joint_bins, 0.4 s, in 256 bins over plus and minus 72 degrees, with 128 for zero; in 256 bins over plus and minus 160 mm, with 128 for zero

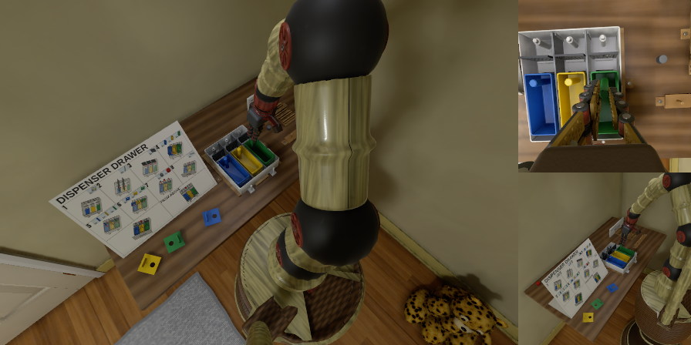R joints 31 -2 34 111 17 27 -46, 466 -222 135, 23 1 -97, 0 -100 -1, 13. Torso joints 206. Base. Camera 24 146 860, 36 -32 -87, -66 -75 0

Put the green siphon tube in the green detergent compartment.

128 129 130 128 130 126 126 0 128 128 128 128
